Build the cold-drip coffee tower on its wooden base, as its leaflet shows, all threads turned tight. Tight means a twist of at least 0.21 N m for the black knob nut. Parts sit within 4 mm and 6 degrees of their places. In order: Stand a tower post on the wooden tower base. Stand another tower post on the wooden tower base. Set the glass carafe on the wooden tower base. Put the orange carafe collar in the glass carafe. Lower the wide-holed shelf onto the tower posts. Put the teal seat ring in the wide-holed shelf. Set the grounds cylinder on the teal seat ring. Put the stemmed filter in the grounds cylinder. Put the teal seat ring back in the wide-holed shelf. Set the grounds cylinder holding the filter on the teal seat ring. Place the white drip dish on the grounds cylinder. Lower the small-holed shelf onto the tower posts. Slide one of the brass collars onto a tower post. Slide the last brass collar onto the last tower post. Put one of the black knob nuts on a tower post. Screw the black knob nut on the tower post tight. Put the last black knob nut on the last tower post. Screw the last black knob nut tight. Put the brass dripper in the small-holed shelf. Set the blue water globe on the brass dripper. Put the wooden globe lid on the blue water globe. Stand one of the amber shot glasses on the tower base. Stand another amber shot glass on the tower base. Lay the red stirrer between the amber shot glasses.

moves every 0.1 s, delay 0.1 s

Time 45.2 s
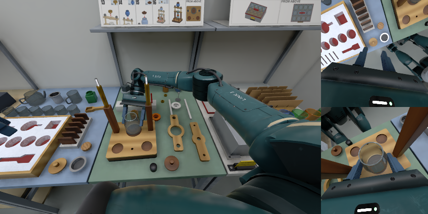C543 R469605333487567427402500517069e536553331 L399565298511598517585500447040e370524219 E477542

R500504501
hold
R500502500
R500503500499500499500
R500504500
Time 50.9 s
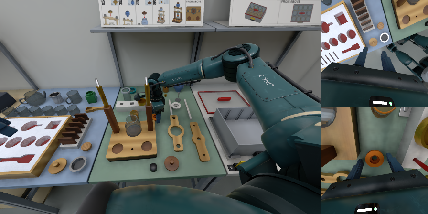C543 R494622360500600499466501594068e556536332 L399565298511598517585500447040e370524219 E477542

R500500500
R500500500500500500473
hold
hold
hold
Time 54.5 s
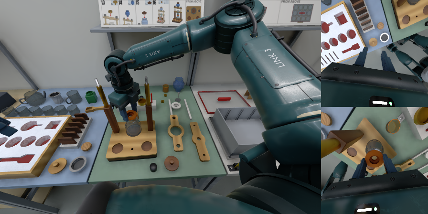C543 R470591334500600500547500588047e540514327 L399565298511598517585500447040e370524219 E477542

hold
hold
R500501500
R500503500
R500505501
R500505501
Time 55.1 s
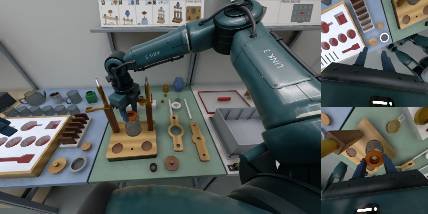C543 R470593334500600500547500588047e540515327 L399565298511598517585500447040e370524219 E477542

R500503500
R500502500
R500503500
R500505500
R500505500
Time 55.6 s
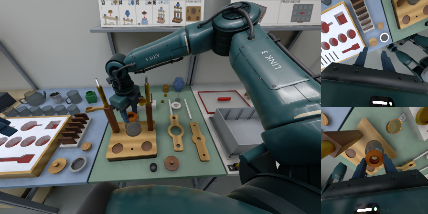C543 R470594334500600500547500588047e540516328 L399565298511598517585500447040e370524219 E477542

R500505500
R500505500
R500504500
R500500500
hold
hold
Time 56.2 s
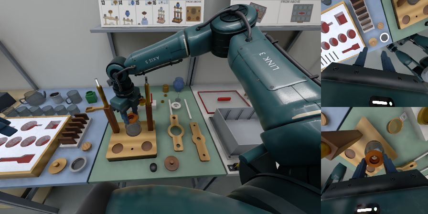C543 R470596334500600500547500588047e540516328 L399565298511598517585500447040e370524219 E477542

hold
hold
hold
R500500500500500500515
hold
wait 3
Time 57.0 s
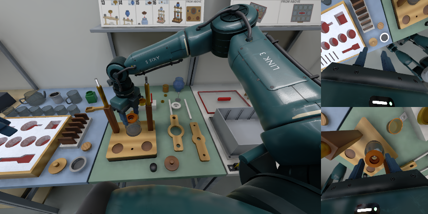C543 R470596334500600500547500588062e540516328 L399565298511598517585500447040e370524219 E477542

R500496500
R500489500
R500478500500496500500
R500468500499491500500
R501460500500486500500
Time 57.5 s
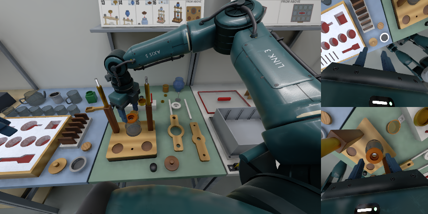C543 R470585334500600499538501592062e541513327 L399565298511598517585500447040e370524219 E477542

R502456501500483499500
R503454501500482499500
R505454500500481500500
R510455500500482500500
R515456500500483500534e514484492
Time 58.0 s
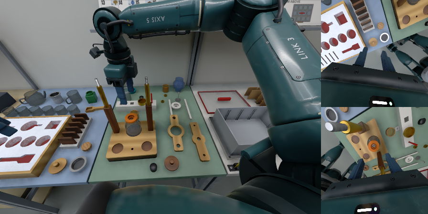C543 R473560334500600500505500600063e546505324 L399565298511598517585500447040e370524219 E477542

R521467500500484500500
R527482500500486499500
R537498500500486499500
R545509501500484500500
R549517500499482500500
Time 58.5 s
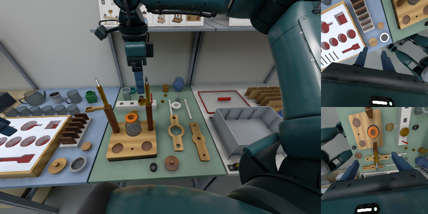C543 R492556334500600500476500597096e563505322 L399565298511598517585500447040e370524219 E477542

R548523500499482499500
R546528501500482499500e544520494
R544532503500483500500e542522492
R536535504500484500500e534523493
R527539504500485499500e524523496
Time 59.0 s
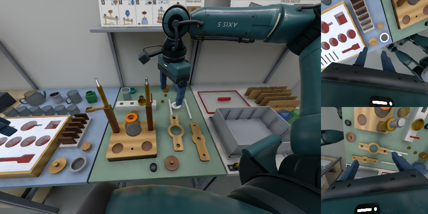C543 R513570335500600500449500586096e586517319 L399565298511598517585500447040e370524219 E477542

R517544504500486499500e515521499
R511550503500486500500e509521501
R507553501500485500500e504521503
R504554500500485500500e499520505
R502551500500487500500e496519506
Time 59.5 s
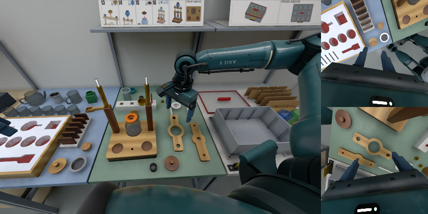C543 R519600336500600499426501567096e590528320 L399565298511598517585500447040e370524219 E477542

R502547500500488500500e494517506
R501535500500491500500
R500522500500494500500
R500511500
hold
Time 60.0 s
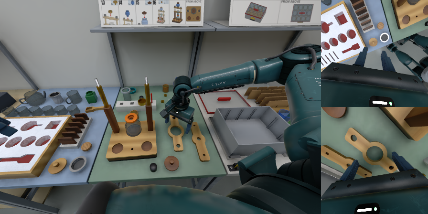C543 R520614336501600499418501557096e588534322 L399565298511598517585500447040e370524219 E477542

hold
R500500500
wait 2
R499504500503500500500
R499508500505500501500
R499514500505501501500
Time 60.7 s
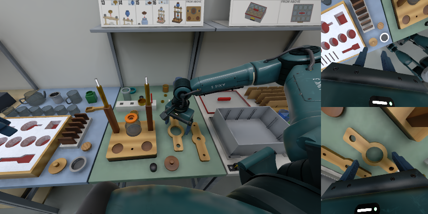C543 R519616337500600504418497558096e588535322 L399565298511598517585500447040e370524219 E477542

R500518500503501500500
R500516500
R500510500501500500500
R500505500
hold
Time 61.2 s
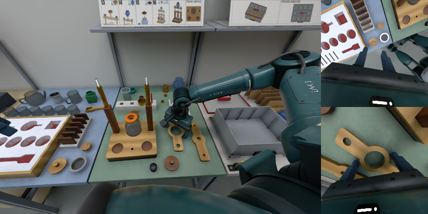C543 R519623337500600507419496558096e587538323 L399565298511598517585500447040e370524219 E477542

R500500500
R500499500500500500473
hold
R500500500
hold
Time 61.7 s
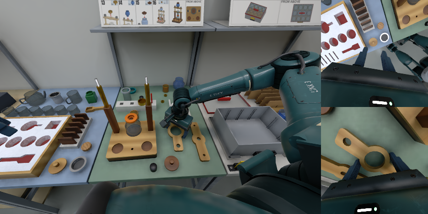C543 R519622337500600507419496558080e587538323 L399565298511598517585500447040e370524219 E477542

hold
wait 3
R500494500
R500485500500501500500
R500472500500505500500
R500461500499510500500e505482495
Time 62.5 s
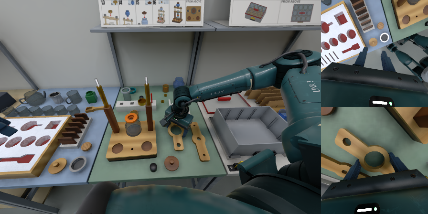C543 R519618336500600507420496559079e588535322 L399565298511598517585500447040e370524219 E477542

R500452499499513500500
R500447499499514499500
R500445497498515499500
R500445495498516500500
R499447492499516500500e501479494
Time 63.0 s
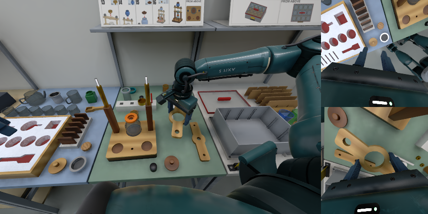C543 R519591335502600504437498578079e591525319 L399565298511598517585500447040e370524219 E477542

R498448488499516500500e498476494
R492450483498517500500
R487451481498518500500
R482453482499518500500
R478454484499519500500e478471498
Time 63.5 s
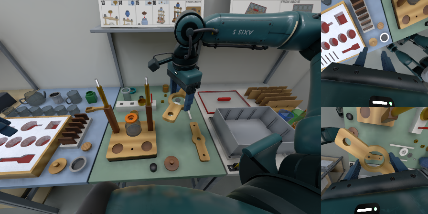C543 R514561326503600501468499595079e587512317 L399565298511598517585500447040e370524219 E477542

R474456489499519500500e473470498
R470459494499519501500e470472498
R465466499500519501500e466475499
R463471504500519501500e463478499
R461476509500518501500e461482499
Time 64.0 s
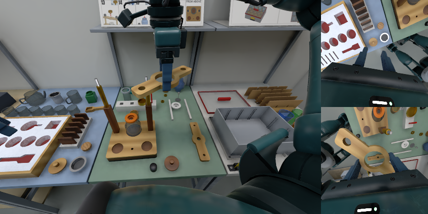C543 R497540324502600499503501600079e569498316 L399565298510598517585500447040e370524219 E477542

R460481513501518501500e460485498
R459486515501519501500
R460491516501519501500
R463501515501518501500
R467510514501517501500
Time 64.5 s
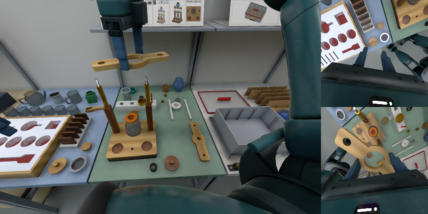C543 R478533331501600499534500594079e547493315 L399565298510598517585500447040e370524219 E477542

R478518510500515501500
R488521505500512502500
R496519502501507501500
R500513501501503500500
R500507500500501500500
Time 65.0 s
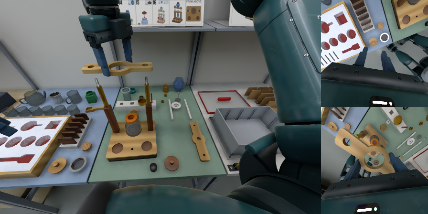C543 R469542334500600500554500584079e542495317 L399565298511598517585500447040e370524219 E477542

R500503500
hold
hold
R500500500
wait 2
R500505499
R500510498499501499500
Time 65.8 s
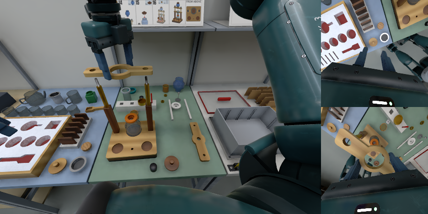C543 R470544334500600500554500584079e542496318 L399565298511598517585500447040e370524219 E477542

R500513499
R500513499
R501512500
R500511500
R500510500e500500500
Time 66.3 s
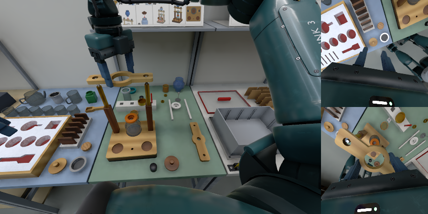C543 R469551334501600499555501584079e542498319 L399565298511598517585500447040e370524219 E477542

R500509500
R500506500
R501506500
R500507500
R500508500
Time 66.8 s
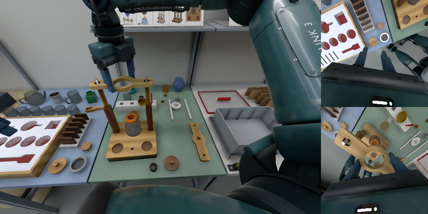C543 R470555334501600499555500584079e542499320 L399565298511598517585500447040e370524219 E477542

R500513500
R500519499
R500524499
R501526500
R500526500
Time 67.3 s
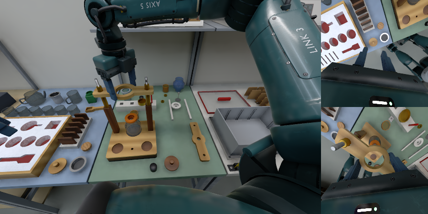C543 R470564334501600499555500584079e542503322 L399565298511598517585500447040e370524219 E477542

R500525499500499500500
R500520499
R500516500
R500510500
R500507500
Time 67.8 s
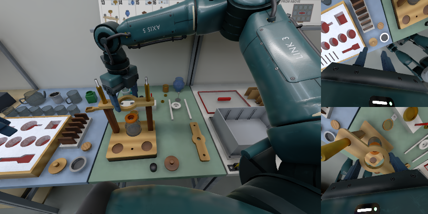C543 R470576334501600499554500584079e542507324 L399565298511598517585500447040e370524219 E477542

hold
hold
R500501499499500500511
hold
hold
